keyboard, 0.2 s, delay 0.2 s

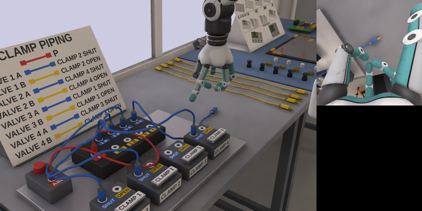R 169 464 1034, 1 100 0, 91 -1 -40, 14, tips 0 -15 131, 111 -36 130, 9 12 131, -9 12 131, -107 -35 135. Base. Camera 558, 0 45 89, 100 1 0

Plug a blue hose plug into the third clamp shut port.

> f13 s1 e1 z4 little -3 -1 -3
